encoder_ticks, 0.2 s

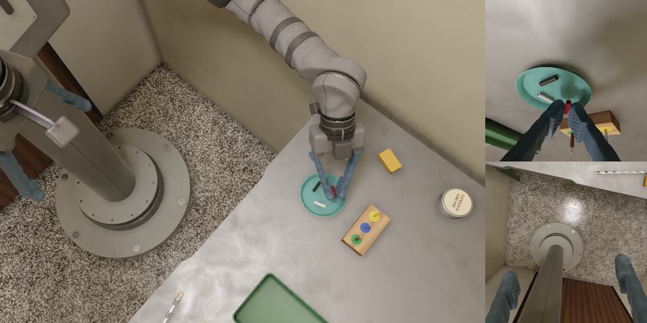R joints 113 34 -76 124 -102 124 -138, 327 -94 1173, 0 0 -100, 18 -98 0, 124. L joints 47 26 -39 73 -143 82 -51, 702 152 839, 36 -45 -82, 78 63 0, 6. Camera 666 -147 1736, -17 27 -95, 86 51 -1
3333,2434,1182,3463,887,3462,478,124,2582,2345,1602,2882,423,2980,1473,6

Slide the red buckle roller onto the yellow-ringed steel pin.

3333,2434,1182,3463,887,3462,478,124,2611,2360,1594,2914,424,3018,1490,7
